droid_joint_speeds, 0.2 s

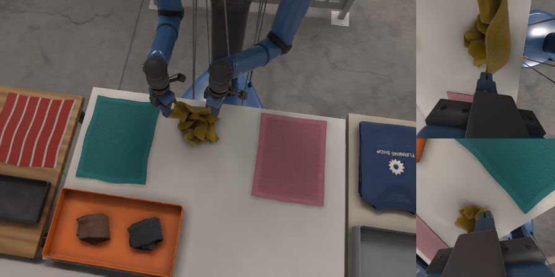R joints -3 -16 129 4 -97 40, 387 -184 960, 28 9 -95, -56 -80 -24, 3. L joints -40 -3 121 -6 -108 -67, 367 0 977, 20 -4 -98, -94 26 -21, 2. Torso joints 776. Base. Camera 822 53 2039, -31 -6 -95, -14 99 -1

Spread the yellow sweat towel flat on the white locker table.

[-0.03, 0.17, 0.21, 0.01, -0.09, 0.65, 1.00, 0.17, 0.07, 0.25, -0.17, 0.03, -0.10, 1.00, 0.000, 0.000, 0.000, 0.00]
